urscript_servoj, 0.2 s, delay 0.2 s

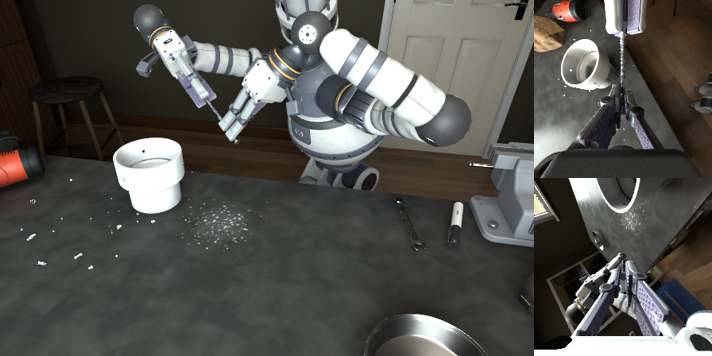R joints 125 17 115 75 -53 -68 -97, 437 111 183, -11 86 -49, -38 -49 -78, 8. L joints 155 66 89 113 -67 -79 -23, 420 205 140, 47 -40 -78, -88 -32 -36, 5. Torso joints 369. Camera 738 812 460, -46 -70 -54, -84 55 0
servoj([2.1848, 0.2915, 1.9990, 1.3036, -0.9257, -1.1896, -1.6898]) # right
rq_move(238) # right
servoj([2.7025, 1.1548, 1.5584, 1.9753, -1.1651, -1.3712, -0.4040]) # left
rq_move(245) # left
set_torso([0.369])

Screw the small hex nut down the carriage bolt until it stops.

servoj([2.2818, 0.3246, 1.8344, 1.3026, -0.7681, -1.1136, -0.7594]) # right
rq_move(255) # right
servoj([2.7034, 1.1555, 1.5592, 1.9750, -1.1644, -1.3718, -0.4049]) # left
rq_move(255) # left
